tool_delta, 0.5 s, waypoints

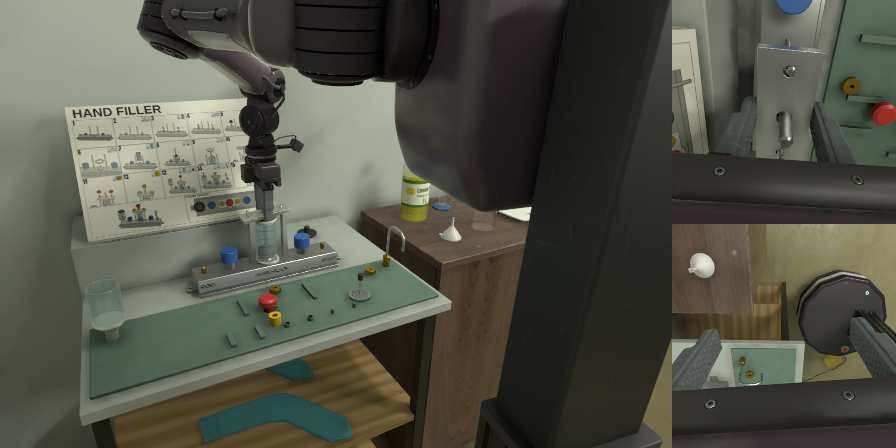R 428 169 1003, 0 100 -1, 54 -1 -84, 110. L -161 370 958, 0 100 0, 46 0 -89, 44. Camera 531, 0 39 92, 100 -1 0

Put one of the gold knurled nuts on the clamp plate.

R500500500 L501501489500500500496
